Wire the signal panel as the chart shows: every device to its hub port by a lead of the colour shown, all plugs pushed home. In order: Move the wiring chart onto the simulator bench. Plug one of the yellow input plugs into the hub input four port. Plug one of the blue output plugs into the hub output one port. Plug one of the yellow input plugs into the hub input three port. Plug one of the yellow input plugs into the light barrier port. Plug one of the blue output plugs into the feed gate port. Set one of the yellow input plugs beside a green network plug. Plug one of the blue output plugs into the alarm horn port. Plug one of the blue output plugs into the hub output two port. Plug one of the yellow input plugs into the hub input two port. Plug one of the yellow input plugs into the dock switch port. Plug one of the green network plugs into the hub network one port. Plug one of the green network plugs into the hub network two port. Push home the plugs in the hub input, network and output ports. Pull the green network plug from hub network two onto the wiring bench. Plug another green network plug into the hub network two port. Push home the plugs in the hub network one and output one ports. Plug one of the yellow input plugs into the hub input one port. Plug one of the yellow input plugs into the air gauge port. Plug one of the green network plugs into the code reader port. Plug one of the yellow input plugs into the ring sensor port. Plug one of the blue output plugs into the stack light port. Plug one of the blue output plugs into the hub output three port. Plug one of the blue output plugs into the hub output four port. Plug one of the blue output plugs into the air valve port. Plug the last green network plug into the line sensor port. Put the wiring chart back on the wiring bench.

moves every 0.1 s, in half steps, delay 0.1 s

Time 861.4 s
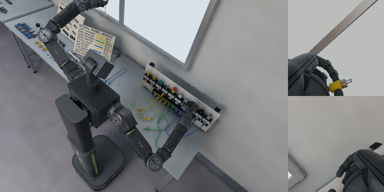C552 R604749435479526594598500522014t514521591i514559592m505536563r492534555l482532550e543763335 L458667576600506502503483401003t515473590i518453591m506462553r492464547l482465543e368700508

Lt502495498i498505497
hold
Li501505498
hold
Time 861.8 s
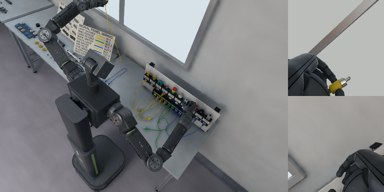C552 R604749435479526594598500522014t514521591i514559592m505536563r492534555l482532550e543763335 L458667576600505502503483401004t516473590i515452591m506462553r492464547l482465543e368700507

hold
hold
L496500498
hold
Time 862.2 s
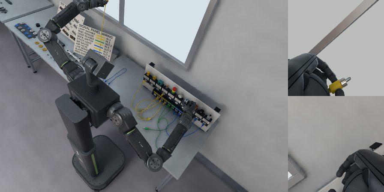C552 R604749435479526594598500522014t514521591i514559592m505536563r492534555l482532550e543763335 L458667576600505502503483401004t516473590i516452592m506462553r492464547l482465543e368700507

hold
L497498497
hold
hold
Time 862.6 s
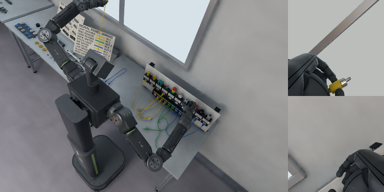C552 R604749435479526594598500522014t514521591i514559592m505536563r492534555l482532550e543763335 L458667576600505502503483401004t516473590i516452592m506462553r492464547l482465543e368700508

hold
hold
hold
hold
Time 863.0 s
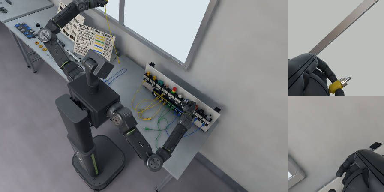C552 R604749435479526594598500522014t514521591i514559592m505536563r492534555l482532550e543763335 L458667576600505502503483401004t516473590i516452592m506462553r492464547l482465543e368700507

hold
hold
hold
hold
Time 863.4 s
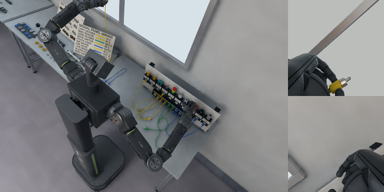C552 R604749435479526594598500522014t514521591i514559592m505536563r492534555l482532550e543763335 L458667576600505502503483401004t516473590i516452592m506462553r492464547l482465543e368700507

hold
hold
hold
Lt500495498i501506496
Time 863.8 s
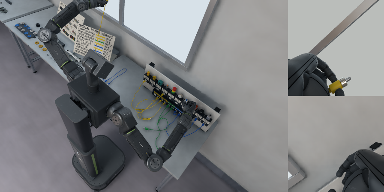C552 R604749435479526594598500522014t514521591i514559592m505536563r492534555l482532550e543763335 L458667576600505502503483401004t516473590i516452592m506462553r492464547l482465543e368700507

hold
hold
hold
hold
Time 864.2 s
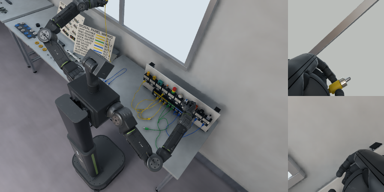C552 R604749435479526594598500522014t514521591i514559592m505536563r492534555l482532550e543763335 L458667576600505502503483401004t516474590i516452591m506462553r492464547l482465543e368700507

hold
hold
hold
hold
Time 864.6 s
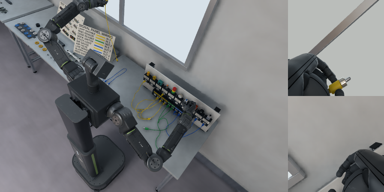C552 R604749435479526594598500522014t514521591i514559592m505536563r492534555l482532550e543763335 L458667576600505502503483401004t516474590i516452591m506462553r492464547l482465543e368700507

hold
hold
hold
hold
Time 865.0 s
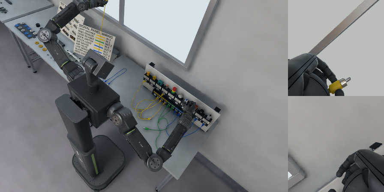C552 R604749435479526594598500522014t514521591i514559592m505536563r492534555l482532550e543763335 L458667576600505502503483401004t516474590i516452591m506462553r492464547l482465543e368700507

hold
hold
hold
hold
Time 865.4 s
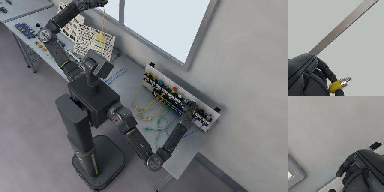C552 R604749435479526594598500522014t514521591i514559592m505536563r492534555l482532550e543763335 L458667576600505502503483401004t516474590i516453591m506462553r492464547l482465543e368700507

hold
hold
hold
hold
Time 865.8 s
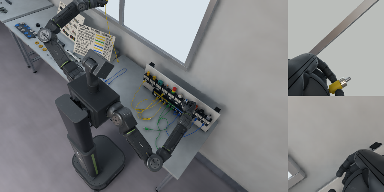C552 R604749435479526594598500522014t514521591i514559592m505536563r492534555l482532550e543763335 L458667576600505502503483401004t516474590i516453591m506462553r492464547l482465543e368700507

hold
hold
hold
hold
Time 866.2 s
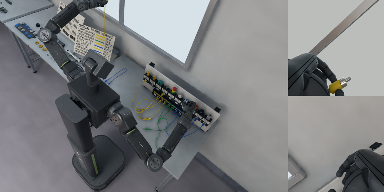C552 R604749435479526594598500522014t514521591i514559592m505536563r492534555l482532550e543763335 L458667576600505502503483401004t516474590i516453591m506462553r492464547l482465543e368700507

hold
hold
hold
hold
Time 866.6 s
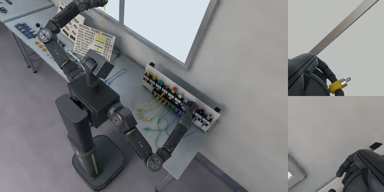C552 R604749435479526594598500522014t514521591i514559592m505536563r492534555l482532550e543763335 L458667576600505502503483401004t516474590i516453591m506462553r492464547l482465543e368700507

hold
hold
hold
hold
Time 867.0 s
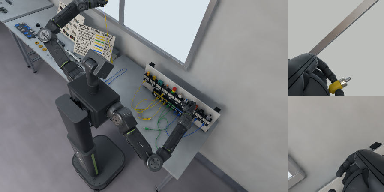C552 R604749435479526594598500522014t514521591i514559592m505536563r492534555l482532550e543763335 L458667576600505502503483401004t516474590i516453591m506462553r492464547l482465543e368700507

hold
hold
hold
hold
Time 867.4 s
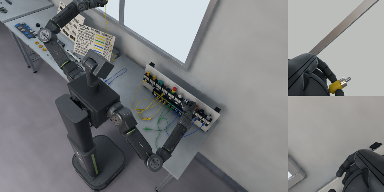C552 R604749435479526594598500522014t514521591i514559592m505536563r492534555l482532550e543763335 L458667576600505502503483401004t516474590i516453591m506462553r492464547l482465543e368700507

hold
hold
B499497500
B496488500
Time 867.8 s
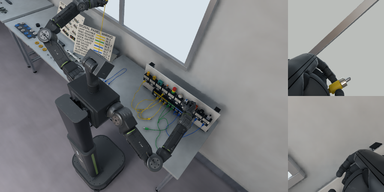C552 R604749435479526594598500522014t514521591i514559592m505536563r492534555l482532550e543763335 L458667576600505502503483401004t516474590i516453591m506462553r492464547l482465543e368700507

B492475500
B488463500
B485453500
B482445500
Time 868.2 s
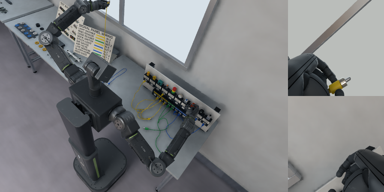C552 R609749426479526594598500522014t514521591i514559592m505536563r492534555l482532550e548763327 L463667567600505502503483401004t516474590i516453591m506462553r492464547l482465543e373700499

B480440500
B479437500
R497498500 B480437500
B481439499
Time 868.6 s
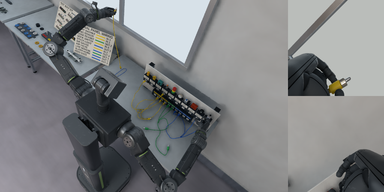C552 R622749402479526594598500522014t514521591i514559592m505536563r492534555l482532550e560763305 L477667543600505502503483401004t516474590i516453591m506462553r492464547l482465543e385700477

B482445499
B484453500
B488463500
B492474500
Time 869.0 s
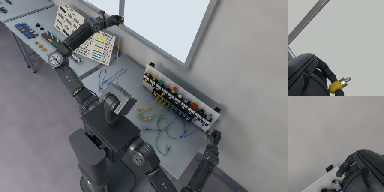C552 R635749381479526594598500522014t514521591i514559592m505536563r492534555l482532550e572763284 L489666522600506502503484401004t516474590i516453591m506462553r492464547l482465543e397700457

B496487500
hold
hold
hold
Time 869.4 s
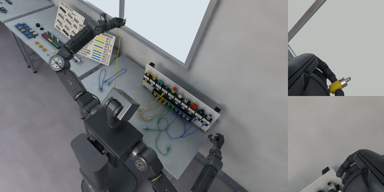C552 R637749377479526594598500522014t514521591i514559592m505536563r492534555l482532550e576762277 L491667519600505502503483401004t516474590i516453591m506462553r492464547l482465543e401701450

hold
hold
hold
hold
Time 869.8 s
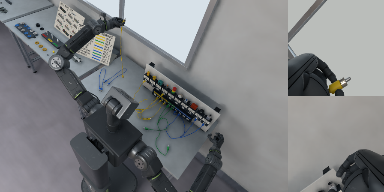C552 R636749377479526594598500522014t514521591i514559592m505536563r492534555l482532550e576763277 L491667519600505502503483401004t516474590i516453591m506462553r492464547l482465543e401700450

hold
hold
hold
hold
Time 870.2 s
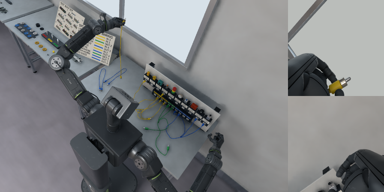C552 R636749378479526594598500522014t514521591i514559592m505536563r492534555l482532550e576763277 L491667519600505502503483401004t516474590i516453591m506462553r492464547l482465543e401700450

hold
hold
hold
hold
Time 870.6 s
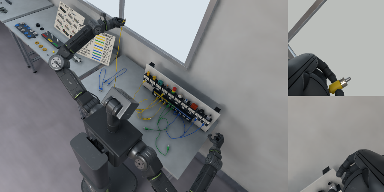C552 R636749377479526594598500522014t514521591i514559592m505536563r492534555l482532550e576763277 L491667519600505502503483401004t516474590i516453591m506462553r492464547l482465543e401700450

hold
hold
hold
hold
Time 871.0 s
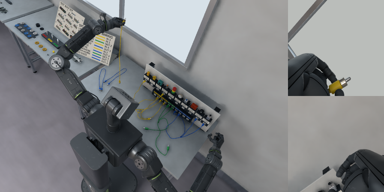C552 R636749377479526594598500522014t514521591i514559592m505536563r492534555l482532550e576763277 L491667519600505502503483401004t516474590i516453591m506462553r492464547l482465543e401700450

hold
hold
hold
hold
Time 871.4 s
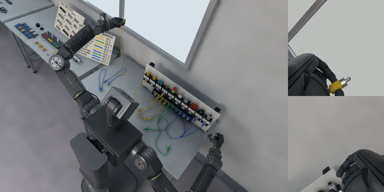C552 R636749377479526594598500522014t514521591i514559592m505536563r492534555l482532550e576763277 L491667519600505502503483401004t516474590i516453591m506462553r492464547l482465543e401700450

Li501505498
hold
hold
hold
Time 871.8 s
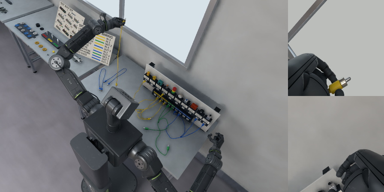C552 R636749377479526594598500522014t514521591i514559592m505536563r492534555l482532550e576763277 L491667519600505502503483401004t516474590i516452592m506462553r492464547l482465543e401700450

hold
hold
hold
hold
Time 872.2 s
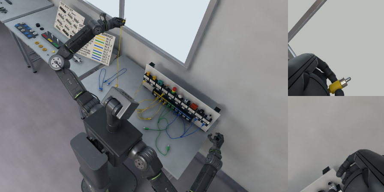C552 R636749377479526594598500522014t514521591i514559592m505536563r492534555l482532550e576763277 L491667519600505502503483401004t516474590i516452592m506462553r492464547l482465543e401700450

hold
hold
hold
hold
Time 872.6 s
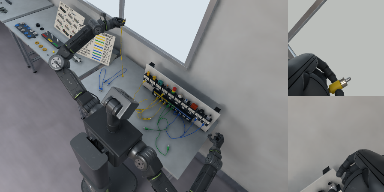C552 R636749377479526594598500522014t514521591i514559592m505536563r492534555l482532550e576763277 L491667519600505502503483401004t516474590i516452592m506462553r492464547l482465543e401700450

hold
hold
hold
hold
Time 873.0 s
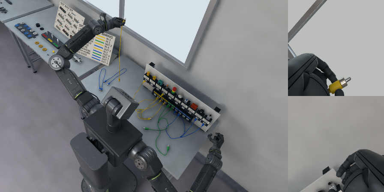C552 R636749377479526594598500522014t514521591i514559592m505536563r492534555l482532550e576763277 L491667519600505502503483401004t516474590i516452592m506462553r492464547l482465543e401700450

hold
hold
hold
hold
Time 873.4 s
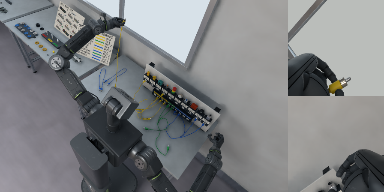C552 R636749377479526594598500522014t514521591i514559592m505536563r492534555l482532550e576763277 L491667519600505502503483401004t516474590i516452592m506462553r492464547l482465543e401700450

hold
hold
hold
hold
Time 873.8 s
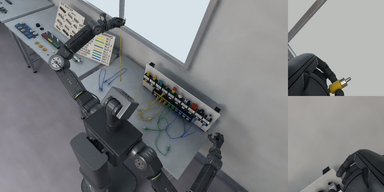C552 R636749377479526594598500522014t514521591i514559592m505536563r492534555l482532550e576763277 L491667519600505502503483401004t516474590i516452592m506462553r492464547l482465543e401700450

hold
hold
hold
hold
